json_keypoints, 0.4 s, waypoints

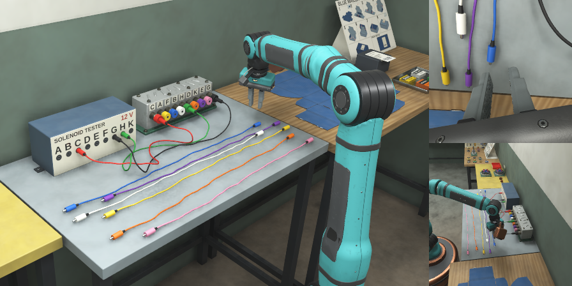R 548 -426 88, 3 -17 -99, 99 12 1, 22. Camera -126 1131 865, 41 -77 -49, -86 -50 6
{"arm": {"points": [544.7, -405.6, 205.8, 527.0, -428.2, 87.4, 569.0, -423.2, 87.7]}}

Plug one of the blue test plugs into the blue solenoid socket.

{"arm": {"points": [540.2, -406.9, 157.7, 515.1, -422.0, 39.4, 556.2, -432.1, 39.6]}}
